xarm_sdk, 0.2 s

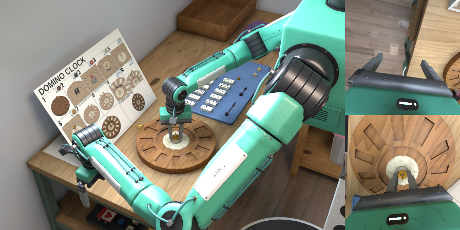R 523 7 53, 0 0 -100, 82 58 0, 26. L 575 402 121, 0 0 -100, 0 -100 0, 110. Base. Camera -80 1058 1155, 39 -66 -64, -87 -49 -2
right.set_servo_cartesian([523.5, 7.2, 52.9, 179.8, -0.1, 125.2])
right.set_gripper_position(203)
left.set_servo_cartesian([574.6, 401.6, 121.4, 179.9, 0.1, 0.0])
left.set_gripper_position(850)
base.move(0.0, 0.0, 0.0)

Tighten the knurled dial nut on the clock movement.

right.set_servo_cartesian([522.6, 7.1, 52.0, 180.3, -0.3, 108.2])
right.set_gripper_position(134)
left.set_servo_cartesian([574.5, 401.6, 121.5, 179.9, 0.1, 0.0])
base.move(-0.1, 0.2, 0.0)
